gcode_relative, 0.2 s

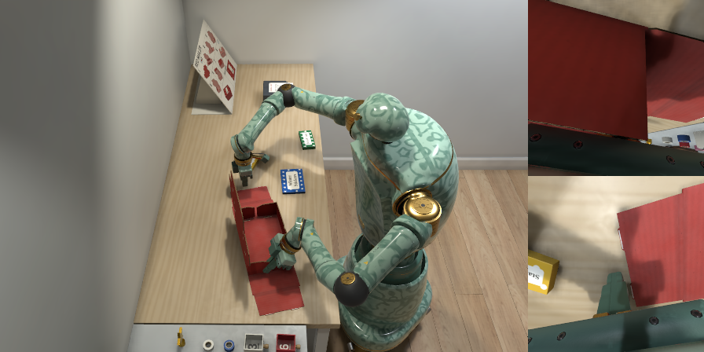R 535 -295 19, 0 0 -100, 1 100 0, 0. L 545 120 24, 58 -1 -81, 2 100 0, 2. Base. Camera 745 1021 1389, -15 -69 -71, -97 23 -2

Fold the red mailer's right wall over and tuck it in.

T1 G91 G1 X0.3 Y1.4 Z-7.6
T2 G91 G1 X0.0 Y0.0 Z0.0 A0.0 B0.0 C0.0 S0.0
